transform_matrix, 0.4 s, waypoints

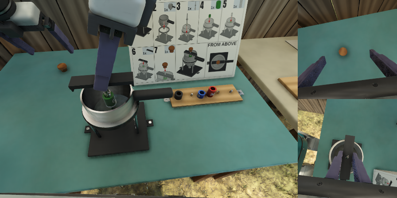R 339 98 211, -5 37 -93, 99 14 0, 27. L 570 361 122, 42 4 -91, 9 -100 0, 128. Base. Camera 145 2 396, 61 2 -79, 3 -100 0
right matrix: -0.133 0.990 -0.049 0.339 0.918 0.141 0.370 0.098 0.373 0.005 -0.928 0.211; gripper: 0.027
left matrix: 0.901 0.091 0.424 0.570 0.083 -0.996 0.037 0.361 0.425 0.002 -0.905 0.122; gripper: 0.128
base: 0.000 0.000 0.000

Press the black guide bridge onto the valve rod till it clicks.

right matrix: -0.133 0.990 -0.048 0.339 0.918 0.142 0.370 0.098 0.373 0.005 -0.928 0.186; gripper: 0.000
